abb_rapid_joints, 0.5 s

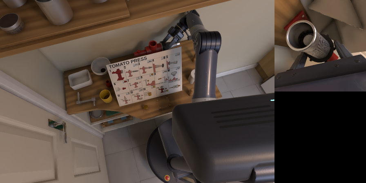R joints 16 63 44 -134 -109 89, 592 3 166, -31 79 -53, -87 0 50, 78. Torso joints 570. Base. Camera -21 281 974, 41 -4 -91, -25 -97 -7
MoveAbsJ [16.1,63.4,44.2,-134.5,-109.1,89.2], vmax, fine, tool0;
g_MoveTo 77.5;
Set_torso [570.4];
Set_base [0.0,0.0,0.0];

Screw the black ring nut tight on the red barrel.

MoveAbsJ [18.5,50.3,66.8,-129.6,-85.0,54.0], vmax, fine, tool0;
g_MoveTo 96.5;
Set_base [0.0,0.2,0.0];
